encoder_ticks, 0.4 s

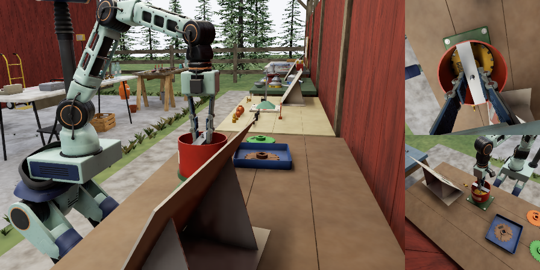R joints -18 24 -40 88 16 73 66, 521 -100 168, 1 0 -100, 100 0 1, 26. Torso joints 224. Base. Camera 762 -947 417, -26 93 -27, 96 27 -2
1843,2323,1593,3053,2232,2877,2795,26,224,0,0,2048

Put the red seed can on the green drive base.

1843,2323,1593,3053,2232,2877,2795,40,224,0,0,2048
